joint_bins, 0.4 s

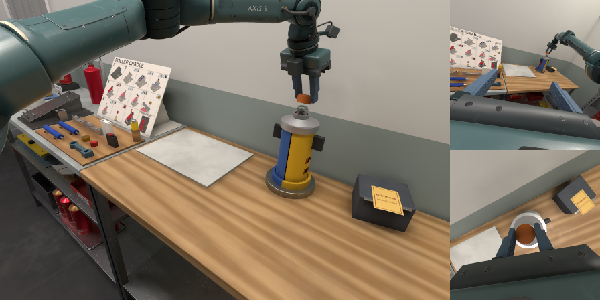R joints 114 45 91 46 -108 -71 157, 277 -827 277, 11 -32 -94, -93 -36 1, 38. L joints 23 34 -4 117 -71 68 -37, 426 113 326, 18 -98 -7, -98 -18 9, 110. Torso joints 408. Base. Camera -275 -433 461, 84 -26 -48, -29 -96 2

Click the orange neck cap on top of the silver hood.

127 127 130 134 131 132 123 0 128 128 128 128 128 128 128 255 128 128 128 128
